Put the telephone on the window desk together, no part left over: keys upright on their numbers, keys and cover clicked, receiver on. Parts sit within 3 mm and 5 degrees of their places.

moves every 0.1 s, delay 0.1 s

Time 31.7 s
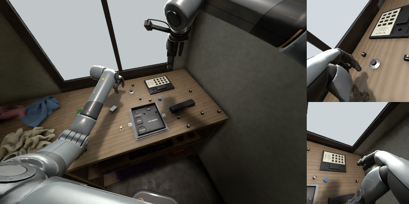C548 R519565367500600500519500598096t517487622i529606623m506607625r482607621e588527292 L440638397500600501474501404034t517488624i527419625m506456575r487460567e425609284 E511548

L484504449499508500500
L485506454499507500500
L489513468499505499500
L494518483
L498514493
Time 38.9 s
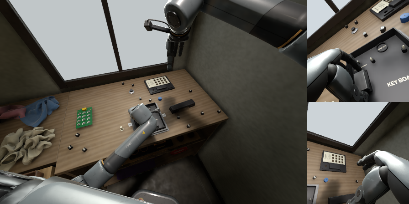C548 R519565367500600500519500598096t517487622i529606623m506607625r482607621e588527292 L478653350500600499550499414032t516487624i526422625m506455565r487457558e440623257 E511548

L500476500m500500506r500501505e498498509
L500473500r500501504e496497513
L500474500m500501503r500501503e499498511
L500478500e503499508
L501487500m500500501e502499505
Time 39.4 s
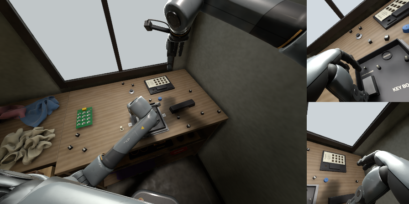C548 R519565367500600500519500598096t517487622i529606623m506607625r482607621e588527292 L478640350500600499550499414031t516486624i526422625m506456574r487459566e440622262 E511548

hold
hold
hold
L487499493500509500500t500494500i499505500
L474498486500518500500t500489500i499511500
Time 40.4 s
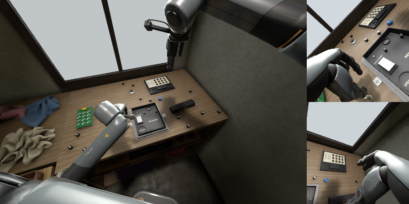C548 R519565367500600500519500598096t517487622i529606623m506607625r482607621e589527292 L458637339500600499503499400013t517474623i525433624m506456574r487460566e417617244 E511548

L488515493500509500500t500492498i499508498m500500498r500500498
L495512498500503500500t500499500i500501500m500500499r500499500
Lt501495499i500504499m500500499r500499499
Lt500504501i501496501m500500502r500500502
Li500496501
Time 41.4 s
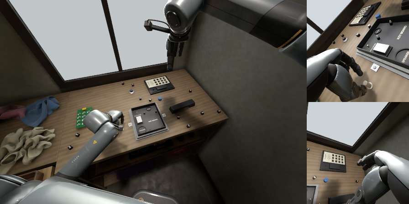C548 R519565367500600500519500598096t517487622i529606623m506607625r482607621e588527292 L453649337500600499489499401011t517473623i525435625m506456575r487460567e410612234 E511548

L500514500
L500505499
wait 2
Lt500498500i500502500
Lt500496500i500504500
Lt500496500
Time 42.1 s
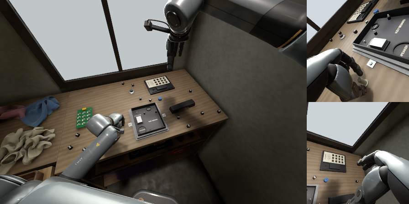C548 R519565367500600500519500598096t517487622i529606623m506607625r482607621e588527292 L453653336500600499489499401011t517473623i525435625m506456575r487460567e410612233 E511548

Lt500496500i500504500
Lt500497500i500504500
Lt500497500i500504500
Lt500497500i500504500
Lt500496500i500505500
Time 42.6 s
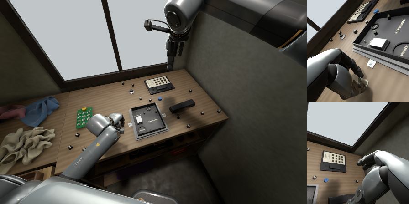C548 R519565367500600500519500598096t517487622i529606623m506607625r482607621e588527292 L453653336500600499489499401002t517467623i525441625m506456575r487460567e410612233 E511548

Lt500498499i500503499m500500499r500500499
Lt501496499i500504498m500500497r500500497
L500500500
L500499500t501493498i500506498m500500497r500500497
L500495500m500500497r500500497
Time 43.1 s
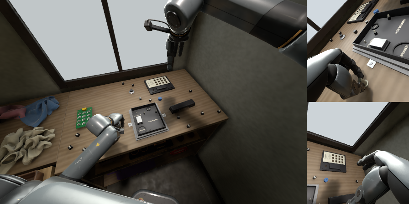C548 R519565367500600500519500598096t517487622i529606623m506607625r482607621e588527292 L453653336500600499489499401001t517466623i524443625m506456573r487460565e410612233 E511548

L500484500
L501474501t501495499m500500497r500500497
L505469506500501500500
L509469514500503500500e495500529
L518479527499507500500m500500498r500499499e500502543
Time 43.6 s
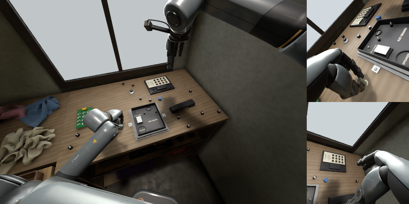C548 R519565367500600500519500598096t517487622i529606623m506607625r482607621e588527292 L454641338500600500488500401000t516466623i524443625m506456568r487460560e409612240 E511548

L527492538499509500500e508504551
L531498544500510500500
L531500543501510500500
L526505536501509500500
L520511527500507499500
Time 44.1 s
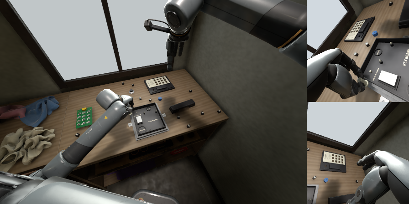C548 R519565367500600500519500598096t517487622i529606623m506607625r482607621e588527292 L469638359499600499472499404000t516466623i524443625m506456567r487459559e415613266 E511548

L512517516500504499500
L505519507
L501513501501501500500
L500505499
hold
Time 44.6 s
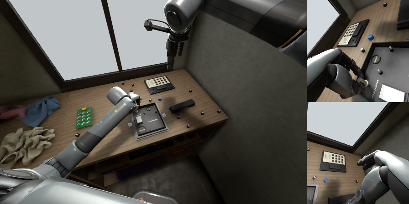C548 R519565367500600500519500598096t517487622i529606623m506607625r482607621e588527292 L473645365500600499466499406000t516466623i524443625m506456567r487459559e417613269 E511548

hold
L500503500
L500505500
L500505500
L500504500t502494499
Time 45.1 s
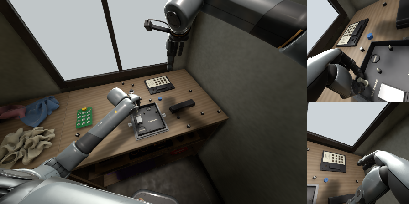C548 R519565367500600500519500598096t517487622i529606623m506607625r482607621e588527292 L473647365500600499466499406000t516466623i524443625m506456567r487459559e417613268 E511548

L500505500
L500507500
L500507500
L500506500
L500504500
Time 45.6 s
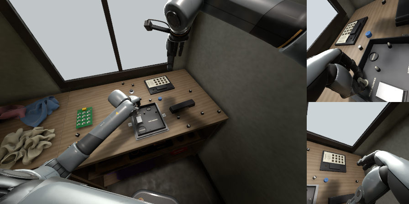C548 R519565367500600500519500598096t517487622i529606623m506607625r482607621e588527292 L473650365500600499466499406000t517466624i524443625m506456567r487459559e418614268 E511548

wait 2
Lt501497499i500503499
Lt500501500i500501500
Li500499500
Lt500502500i500498500
Lt500502500i500497500
Lt500503500i500497500
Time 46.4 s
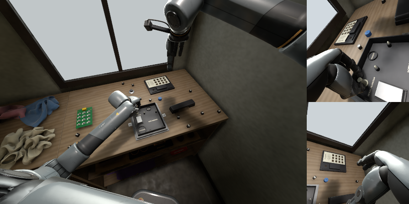C548 R519565367500600500519500598096t517487622i529606623m506607625r482607621e588527292 L473651365500600499466499406003t516468624i525440625m506456567r487459559e418614268 E511548

Li500497500m500500502r500500501
Lm500500505r500501504
Lm500500506r500501505
Lm500500505r500501505
L500495500m500500503
L500488500m500500502r500500502
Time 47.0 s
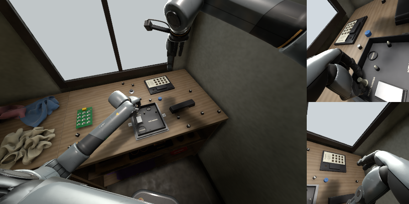C548 R519565367500600500519500598096t517487622i529606623m506607625r482607621e588527292 L473651365500600499466499406007t516470624i525438625m506456573r487460565e418614268 E511548

L500481500
L500478499
L500479499
L500481500
L500485501
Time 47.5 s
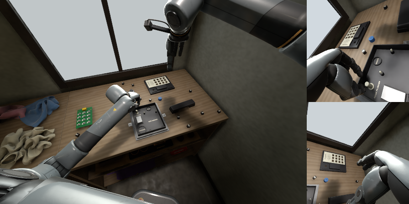C548 R519565367500600500519500598096t517487622i529606623m506607625r482607621e588527292 L473639365500600499466499406007t516470624i525438625m506456575r487460566e417612270 E511548

hold
hold
hold
L501492499
L501486499
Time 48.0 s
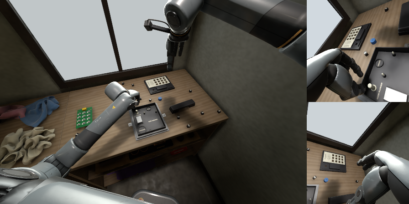C548 R519565367500600500519500598096t517487622i529606623m506607625r482607621e588527292 L473637365500600499466499406007t516470624i525438625m506456575r487460566e417612271 E511548

L500490500
hold
L500499500
hold
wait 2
B501500495
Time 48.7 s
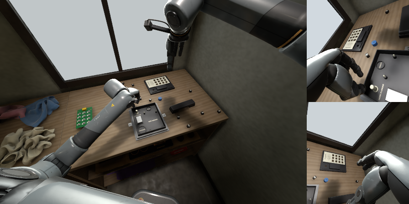C548 R519565367500600500519500598096t517487622i529606623m506607625r482607621e588527292 L473634365500600499466499406007t516470624i525438625m506456575r487460566e417611272 E511548

B505500482
R501500500 B510500463
L503501502 B514499447
R505502502 L504501502 B516499439
R504501501 B516499440
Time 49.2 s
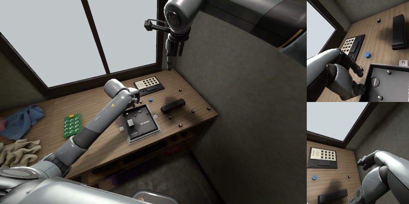C548 R520565367500600500519500598096t517487622i529606623m506607625r482607621e589527292 L473634365500600499466499406007t516470624i525438625m506456575r487460566e417611272 E511548

L501499499 B514499449
B510500464
L497499498 B505500484
R496499499
R496499499 L497500499
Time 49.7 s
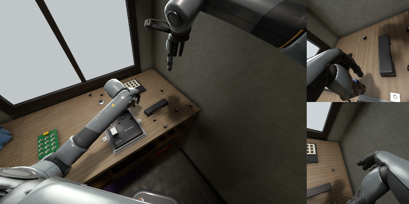C548 R519565367499600500518500598096t517487622i529606623m506607625r482607621e588527292 L473634365499600499466499406007t516470624i525438625m506456575r487460566e416611272 E511548

hold
hold
hold
hold
hold
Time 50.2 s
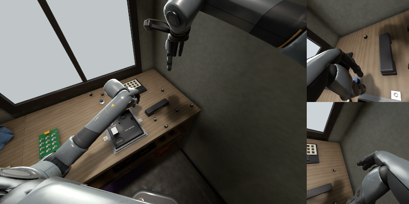C548 R519565367500600500519500598096t517487622i529606623m506607625r482607621e588527292 L473634365500600499466499406007t516470624i525438625m506456575r487460566e416611272 E511548

hold
L494503515500503500500t500504500i500496500
L488506531500506500500t501509500i501490500
L484510541500509500500i501491500
L483513543500509500500
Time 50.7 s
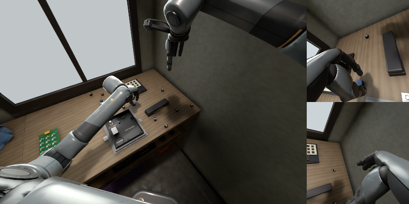C548 R519565367500600500519500598096t517487622i529606623m506607625r482607621e588527292 L468637376499600499458499409018t517477624i526430625m506456575r487460566e416608279 E511548

L487518532501506499500
L493520516501503499500
L497513505
L499504501
hold
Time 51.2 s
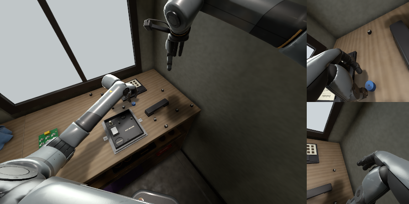C548 R519565367500600500519500598096t517487622i529606623m506607625r482607621e588527292 L465644386500600499453500412020t517479624i526428625m506456575r487460566e418606284 E511548

hold
L501512499500501501500
L501524499
L501527500
L500523500
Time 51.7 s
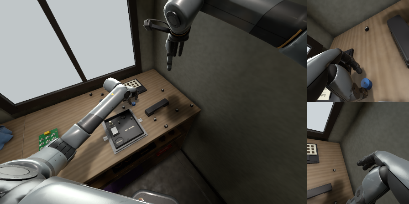C548 R519565367500600500519500598096t517487622i529606623m506607625r482607621e588527292 L465652385499600499452499412021t517479624i526428625m506456575r487460566e419607283 E511548

L500514500
L500505499
hold
hold
hold
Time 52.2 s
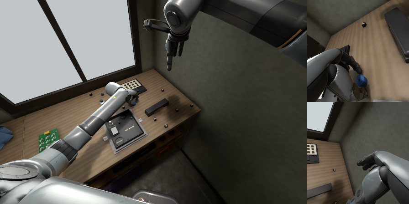C548 R519565367500600500519500598096t517487622i529606623m506607625r482607621e588527292 L465655385499600499452499412021t517479624i526428625m506456575r487460566e420608282 E511548

hold
Lt500494500i500505500
L500500500
Lt500494500i500505500
Lt500495500i500505500
Li500505500
Lt500500499i500502500
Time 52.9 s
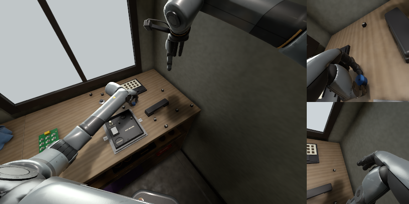C548 R519565367500600500519500598096t517487622i529606623m506607625r482607621e588527292 L465656385499600499452499412011t517472624i525434625m506456575r487460566e420608282 E511548

Lt500496498i499505498m500500499r500500499
Lt501493498i500506498m500500497r500500497
L500499500
L500498500m500500497r500500497
L500489500m500500497r500500497
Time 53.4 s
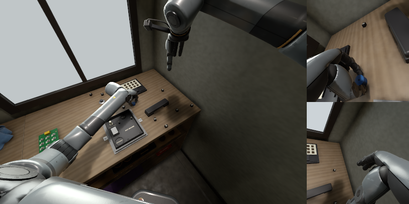C548 R519565367500600500519500598096t517487622i529606623m506607625r482607621e588527292 L465655385499600499452499412010t517472623i525435625m506456572r487460564e420608282 E511548

L500476500i499506499m500500497
L499466497500501500500m500500497r500500497
L496462492500502500500
L490469480500505500500m500500497r500499498
L482483463500509500500
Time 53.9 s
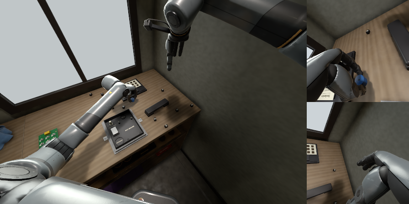C548 R519565367500600500519500598096t517487622i529606623m506607625r482607621e588527292 L464640383500600500450500413010t517472623i525435625m506456568r487460560e414605281 E511548

L477495452499512500500
L475500449499513500500
L479507458499511500500
L487518473499507500500
L494525486m500499499r500499499
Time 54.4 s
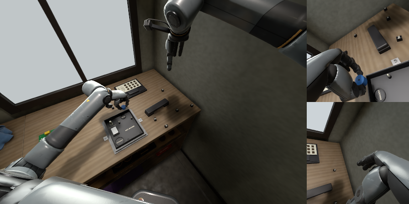C548 R519565367500600500519500598096t517487622i529606623m506607625r482607621e588527292 L454638362499600500435500424010t517472623i525435625m506456566r487459559e402604265 E511548

L498527494499501500500
L499520499
L499510500
hold
hold
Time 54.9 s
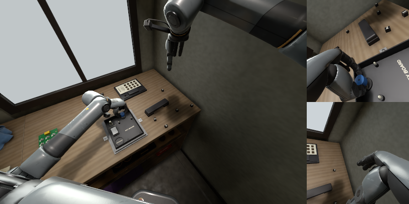C548 R519565367500600500519500598096t517487622i529606623m506607625r482607621e588527292 L452649358499600499433499426010t517472623i525435625m506455565r487458558e401605259 E511548

hold
L500503499500500499500
L500506499
L500506499501500499500
L500505499
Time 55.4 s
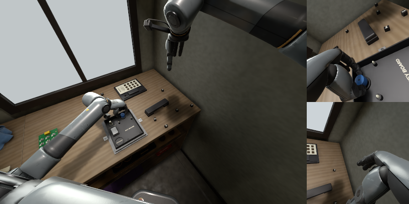C548 R519565367500600500519500598096t517487622i529606623m506607625r482607621e588527292 L452651357501600500433500426010t517472623i525435625m506455565r487458558e402606258 E511548

L500505500
L500505500
L500503500
hold
hold
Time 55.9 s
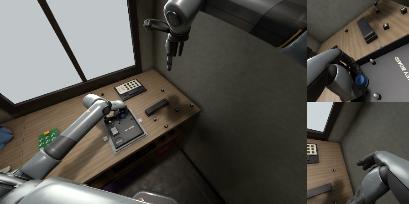C548 R519565367500600500519500598096t517487622i529606623m506607625r482607621e588527292 L452653357501600500433501426010t517472623i525435625m506455565r487458558e402606258 E511548

hold
Lt501496499i499505498
Lt501499500i500502500
Lt500501500i500499500
Lt500501500i500498500
Lt500502500i500498500
Lt500502500i500497500
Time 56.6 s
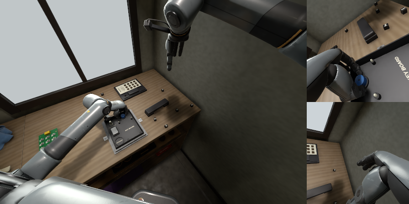C548 R519565367500600500519500598096t517487622i529606623m506607625r482607621e588527292 L452653357501600500433501426013t517473623i525433625m506455565r487458558e402606258 E511548

Lt500503500i500497500
Lm500501504r500501504
Lm500500506r500502506
Lm500500506r500502506
L500498500m500500506r500501505
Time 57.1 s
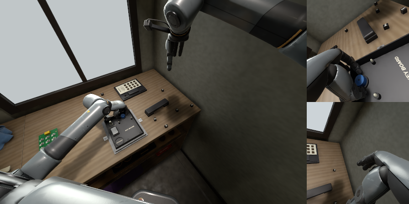C548 R519565367500600500519500598096t517487622i529606623m506607625r482607621e588527292 L452653357501600500433501426017t516476623i526430625m506456569r487459562e402606258 E511548

L500491500
L500482500
L500476500m500500501
L500473500
L500474500m500500501
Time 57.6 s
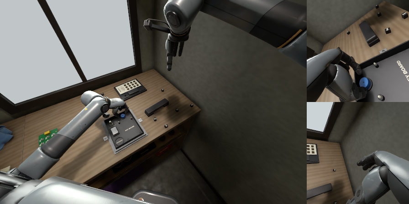C548 R519565367500600500519500598096t517487622i529606623m506607625r482607621e588527292 L452645358501600501433501426017t516476623i526430625m506456574r487460566e400604259 E511548

L500478500
L500488500
L500496500
hold
hold
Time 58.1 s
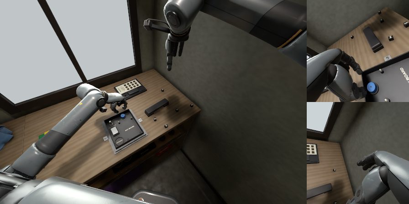C548 R519565367500600500519500598096t517487622i529606623m506607625r482607621e588527292 L452637358501600500433501426017t516476623i526430625m506456575r487460566e399602260 E511548

hold
Lt500504501i500495501m500500504
Lt500515502i502483502m500495522
Lt500527501i503473501m500471543
Lt500530498i503473498m500446543
Lt501522496i502481496m500449525
Lm500464506
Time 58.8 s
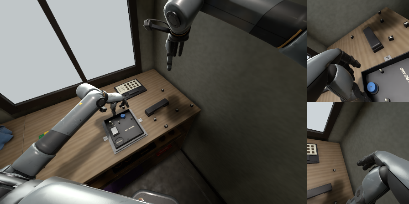C548 R519565367500600500519500598096t517487622i529606623m506607625r482607621e588527292 L452637358501600500433501426069t516502625i528403626m506430619r487460566e399602260 E511548

Lm500484499
hold
hold
Lm500499500
L491500497500501500500t500487502i499505501m500507500
